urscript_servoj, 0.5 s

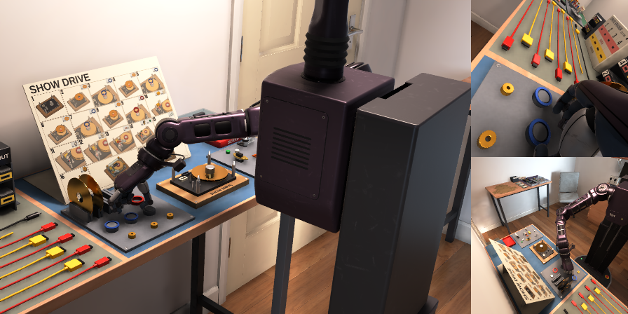R joints 55 34 -72 84 77 -49 -25, 522 -53 32, 0 0 -100, 43 90 0, 27, tips 13 12 90, 13 67 91, 5 37 62, -8 34 56, -18 33 50. Torso joints 741. Base. Camera -380 842 754, 52 -75 -41, -81 -59 6
servoj([0.9554, 0.6021, -1.2613, 1.4638, 1.3386, -0.8508, -0.4283])
rq_move(168)
set_thumb([0.013, 0.012, 0.090])
set_index([0.013, 0.067, 0.091])
set_middle([0.005, 0.037, 0.062])
set_ring([-0.008, 0.034, 0.056])
set_little([-0.018, 0.033, 0.050])
set_torso([0.741])
set_base([0.000, 0.000, 0.0000])

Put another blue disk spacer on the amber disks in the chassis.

servoj([0.9283, 0.5860, -1.2651, 1.4276, 1.3331, -0.8222, -0.4583])
set_index([0.013, 0.068, 0.091])
set_middle([0.005, 0.037, 0.063])
set_ring([-0.008, 0.033, 0.056])
